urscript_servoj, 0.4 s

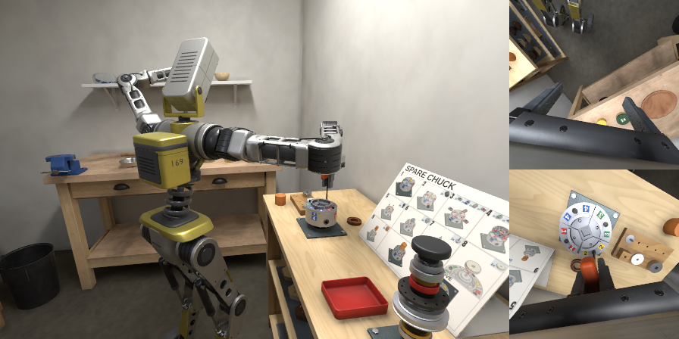R joints 63 87 -57 112 90 -94 34, 359 -416 163, 3 0 -100, 16 99 0, 15. L joints -3 132 29 102 137 -100 28, 331 316 410, 0 0 -100, 0 100 0, 110. Torso joints 435. Base. Camera -552 -799 509, 74 60 -28, 62 -78 -3
servoj([1.0915, 1.5182, -0.9957, 1.9607, 1.5673, -1.6414, 0.5967]) # right
rq_move(220) # right
servoj([-0.0491, 2.3030, 0.5070, 1.7724, 2.3888, -1.7491, 0.4958]) # left
rq_move(0) # left
set_torso([0.435])
set_base([0.000, 0.000, 0.0000])

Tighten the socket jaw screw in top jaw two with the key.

servoj([1.0646, 1.4994, -0.9687, 1.9538, 1.5492, -1.6714, 1.5866]) # right
rq_move(255) # right
servoj([-0.0507, 2.3047, 0.5078, 1.7709, 2.3895, -1.7489, 0.4956]) # left
set_base([0.000, 0.000, 0.0004])
